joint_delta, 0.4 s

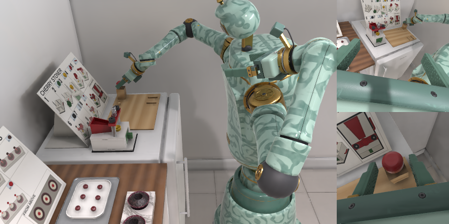R joints 117 64 -119 108 -159 70 66, 618 -404 92, 70 -27 -66, -37 -93 0, 56. L joints 83 74 36 131 -84 123 -3, 188 284 455, 66 -68 -33, -72 -70 1, 110. Torso joints 255. Base. Camera 404 1105 831, -1 -85 -53, -100 5 -7

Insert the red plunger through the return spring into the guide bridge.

R499500500499500499501460 B500500500
